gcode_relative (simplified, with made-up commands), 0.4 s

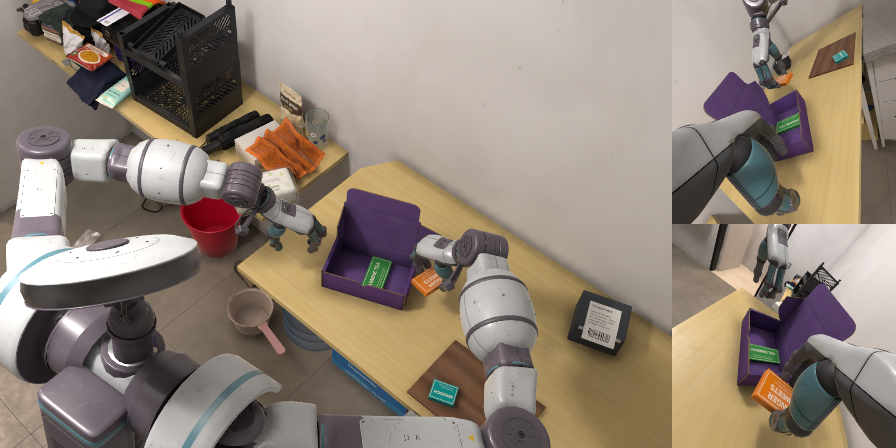R 723 -230 1022, 11 -3 -99, 27 96 0, 50, tips 21 21 154, 30 92 154, 6 92 155. L 602 95 1021, 8 6 -99, -59 81 0, 60, tips 22 -17 153, 30 -98 154, 6 -98 154. Base. Camera -294 -599 2486, 53 34 -77, 57 -82 3

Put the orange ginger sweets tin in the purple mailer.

T1 G91 G1 X-6.3 Y74.8 Z-4.8 A0.0 B0.0 C15.7 S35.5
T2 G91 G1 X0.0 Y0.0 Z0.0 A0.0 B0.0 C0.0 S60.2
